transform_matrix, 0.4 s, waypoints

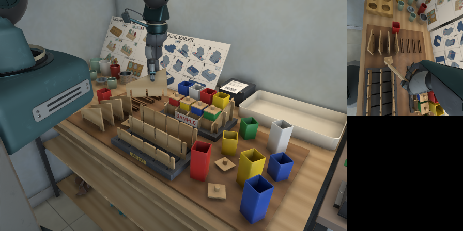R 455 -57 210, -54 -27 -80, 71 36 -61, 0, tips 19 57 118, 23 69 102, 3 71 107. Base. Camera -184 -377 498, 80 32 -51, 37 -93 0
matrix: -0.446 0.711 -0.544 0.455 0.895 0.356 -0.267 -0.057 0.004 -0.606 -0.795 0.210; gripper: 0.000; thumb: 0.019 0.057 0.118; index: 0.023 0.069 0.102; middle: 0.003 0.071 0.107
base: 0.000 0.000 0.000

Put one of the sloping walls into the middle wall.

matrix: -0.808 0.460 -0.368 0.400 0.589 0.651 -0.479 -0.150 0.019 -0.604 -0.797 0.216; thumb: 0.019 0.062 0.115; index: 0.023 0.068 0.101; middle: 0.003 0.070 0.107
